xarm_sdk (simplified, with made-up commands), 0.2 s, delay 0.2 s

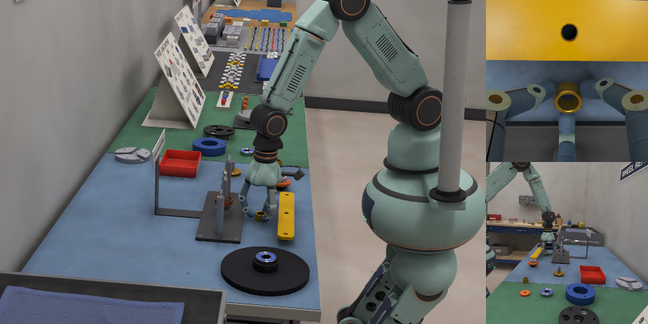R 376 188 880, 1 1 -100, 49 87 1, 30, tips 0 -22 146, 20 12 146, -20 11 146. Base. Camera 353 1841 1648, 4 -93 -36, -100 -7 6
arm.set_servo_cartesian([375.8, 187.7, 879.7, 179.6, 0.2, 150.7])
arm.set_gripper_position(177)
arm.move_thumb(0.0, -21.9, 146.3)
arm.move_index(20.5, 11.5, 146.3)
arm.move_middle(-20.0, 11.5, 145.9)
base.move(0.0, 0.0, 0.0)

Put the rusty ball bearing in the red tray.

arm.set_servo_cartesian([375.9, 187.7, 882.3, 179.6, 0.2, 150.7])
arm.set_gripper_position(241)
arm.move_thumb(0.0, -28.1, 146.4)
arm.move_index(25.0, 14.3, 146.4)
arm.move_middle(-24.7, 14.4, 146.0)
